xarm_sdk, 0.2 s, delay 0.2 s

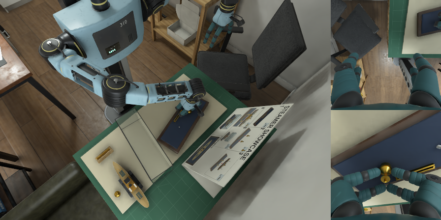R 480 84 858, -10 2 -99, -19 -98 0, 18, tips 19 -17 108, 19 17 108, -19 9 108, -19 -7 108. L 378 366 1083, 0 0 -100, 0 -100 0, 112, tips 19 66 131, 19 -66 131, -19 -66 131, -19 66 131. Base. Camera 702 -278 1687, -32 30 -90, 69 72 0
right.set_servo_cartesian([479.7, 84.5, 858.1, -179.8, 5.8, -11.0])
right.set_gripper_position(133)
right.move_thumb(18.6, -16.7, 107.8)
right.move_index(18.6, 17.0, 107.8)
right.move_middle(-18.6, 8.7, 108.0)
right.move_ring(-18.6, -7.4, 107.9)
left.set_servo_cartesian([377.9, 365.8, 1083.4, 179.9, 0.1, 0.0])
left.set_gripper_position(850)
left.move_thumb(18.6, 66.1, 131.1)
left.move_index(18.6, -66.1, 131.0)
left.move_middle(-18.6, -66.1, 131.0)
left.move_ring(-18.6, 66.1, 131.0)
base.move(0.0, 0.0, 0.0)

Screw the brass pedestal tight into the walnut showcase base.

right.set_servo_cartesian([482.4, 70.5, 860.2, -180.0, 6.1, 33.1])
right.set_gripper_position(223)
right.move_thumb(18.6, -22.5, 109.5)
right.move_index(18.6, 22.5, 109.0)
right.move_middle(-18.6, 20.8, 108.6)
right.move_ring(-18.6, -22.3, 109.4)
left.set_servo_cartesian([377.9, 365.9, 1083.4, 179.9, 0.1, 0.0])
base.move(0.0, 0.1, 0.0)
